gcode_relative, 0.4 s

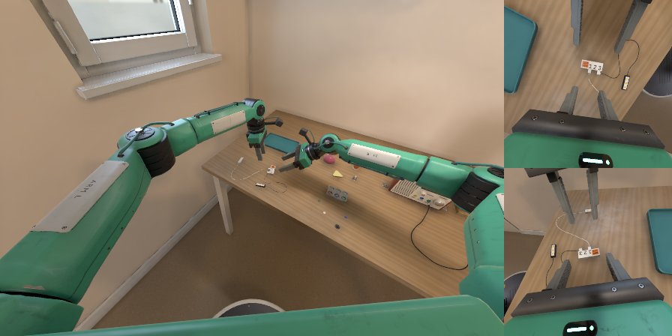R 673 -183 60, 26 72 -64, 94 -35 -1, 69. L 712 -91 85, -7 -18 -98, -93 36 0, 40. Camera 138 -8 560, 72 -5 -69, -7 -100 0

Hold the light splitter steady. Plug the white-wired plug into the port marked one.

T1 G91 G1 X-9.0 Y-26.3 Z24.6
T2 G91 G1 X0.0 Y0.1 Z0.0
